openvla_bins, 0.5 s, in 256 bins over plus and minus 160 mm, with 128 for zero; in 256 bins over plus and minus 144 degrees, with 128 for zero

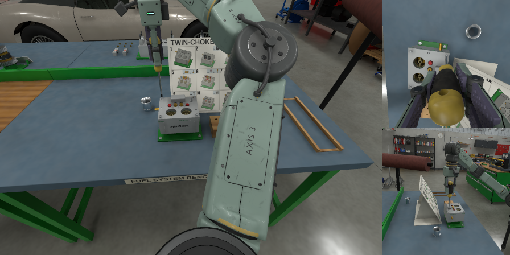R -107 -218 512, 0 71 70, -21 -69 70, 31. Base. Head 13 45. Camera 1333, 0 -71 -70

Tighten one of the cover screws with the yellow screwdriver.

127 127 128 128 89 89 47 128 128 128 128 128
